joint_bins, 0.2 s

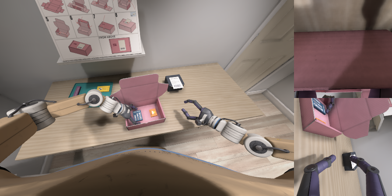R joints 27 68 -91 118 30 -8 71, 368 -225 964, 73 57 -38, 53 -12 84, 36, tips 0 -27 146, 0 26 146. L joints 47 29 -77 93 -48 -22 -36, 355 65 858, 13 -51 -85, 97 25 0, 91, tips 0 54 146, 0 -54 146. Torso joints 615. Base. Head 0 56. Camera 86 -1 1472, 56 0 -83, 0 -100 0

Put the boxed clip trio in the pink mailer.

128 128 128 128 128 128 128 73 128 128 128 128 128 128 128 128 128 128 128 128 128 188 128 128 128 128 129 128 128 128 128 128 128 128
